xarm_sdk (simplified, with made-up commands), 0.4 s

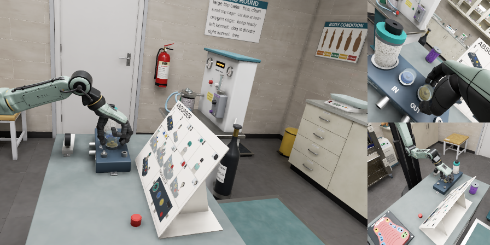R 557 309 77, 0 0 -100, 72 69 0, 54, tips 19 19 149, 31 93 150, 8 92 150, -13 48 80. Base. Camera 1038 -528 524, -23 92 -33, 95 29 15
arm.set_servo_cartesian([556.6, 309.1, 76.9, -180.0, 0.3, 133.7])
arm.set_gripper_position(399)
arm.move_thumb(19.3, 19.3, 148.7)
arm.move_index(30.9, 92.7, 150.0)
arm.move_middle(7.9, 92.3, 149.8)
arm.move_ring(-13.3, 48.3, 79.6)
base.move(0.0, 0.0, 0.0)

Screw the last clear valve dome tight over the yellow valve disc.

arm.set_servo_cartesian([556.5, 309.1, 75.0, -180.0, 0.3, 133.7])
arm.set_gripper_position(235)
arm.move_thumb(19.3, 29.4, 148.7)
arm.move_index(30.9, 82.5, 150.0)
arm.move_middle(7.9, 82.1, 149.7)
arm.move_ring(-13.3, 48.3, 79.7)
base.move(0.1, 0.0, 0.0)
